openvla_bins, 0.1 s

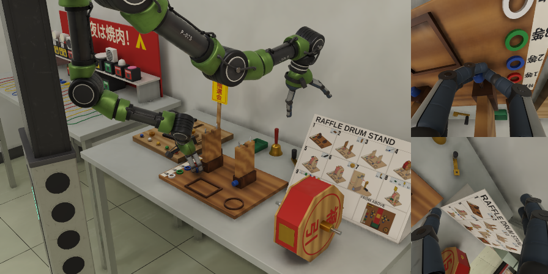R 353 -117 1593, 41 67 62, 88 -48 -6, 126, tips 0 -75 146, 12 74 147, -12 74 147. L -38 123 1764, 31 82 48, -38 -36 85, 2, tips 0 13 144, 12 4 142, -12 -16 146. Base. Camera 905, -3 -90 -43

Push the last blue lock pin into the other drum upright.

128 128 128 128 128 128 255 128 128 128 128 128 128 128 128 128 130 127 129 128 128 128 0 128 128 128 128 128 128 128 128 128 128 128 128
